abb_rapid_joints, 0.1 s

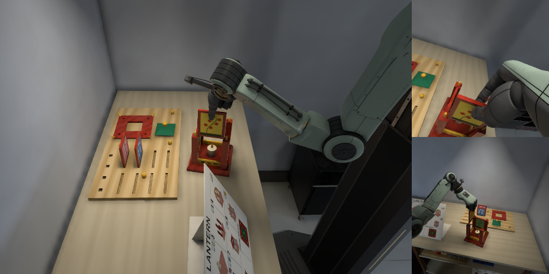R joints 29 2 118 -42 -107 82, 381 -324 277, 15 -13 -98, -57 -82 3, 0, tips 19 44 149, 22 66 151, 8 53 78, -13 50 70. Torso joints 829. Base. Camera 648 402 846, -24 -71 -66, -96 29 3
MoveAbsJ [29.5,2.3,117.6,-41.5,-107.2,81.6], vmax, fine, tool0;
g_MoveTo 0.0;
Set_thumb [19.3,43.9,148.7];
Set_index [21.8,66.1,150.7];
Set_middle [7.8,53.4,77.5];
Set_ring [-13.4,50.2,69.6];
Set_torso [828.7];
Set_base [0.0,0.0,0.0];

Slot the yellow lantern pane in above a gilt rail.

MoveAbsJ [29.5,1.9,116.9,-41.3,-106.3,82.3], vmax, fine, tool0;
g_MoveTo 0.2;
Set_thumb [19.9,51.6,146.3];
Set_index [22.9,57.6,147.9];
Set_middle [7.8,53.3,77.4];
Set_ring [-13.4,50.2,69.5];
Set_base [0.1,0.0,0.0];
